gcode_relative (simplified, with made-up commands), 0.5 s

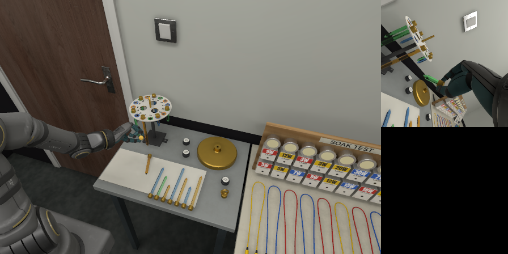R 479 -55 220, 38 -49 -78, 81 -24 54, 2, tips 13 30 104, 13 55 105, 5 34 54. Base. Camera -36 -402 847, 69 21 -69, 30 -95 1

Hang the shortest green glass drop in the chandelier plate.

G91 G1 X66.2 Y12.3 Z48.5 A-14.2 B14.3 C18.2 S0.0
